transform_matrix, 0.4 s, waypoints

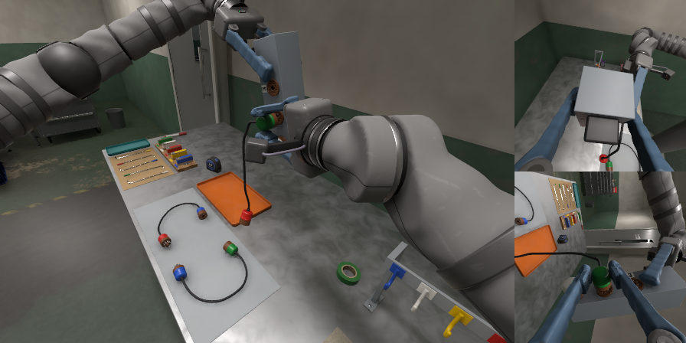R 565 47 434, 38 90 -19, -4 22 97, 29. L 639 70 523, -9 -86 -51, -99 13 -5, 63. Camera 242 -210 589, 65 54 -53, 65 -76 2
right matrix: -0.924 -0.036 0.382 0.565 0.365 0.224 0.904 0.047 -0.118 0.974 -0.194 0.434; gripper: 0.029
left matrix: -0.113 -0.990 -0.090 0.639 -0.496 0.135 -0.858 0.070 0.861 -0.052 -0.506 0.523; gripper: 0.063

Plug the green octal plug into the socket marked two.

right matrix: -0.923 -0.037 0.383 0.567 0.366 0.223 0.904 0.044 -0.119 0.974 -0.192 0.435; gripper: 0.000
left matrix: -0.113 -0.989 -0.090 0.639 -0.493 0.135 -0.859 0.071 0.863 -0.052 -0.503 0.524; gripper: 0.053
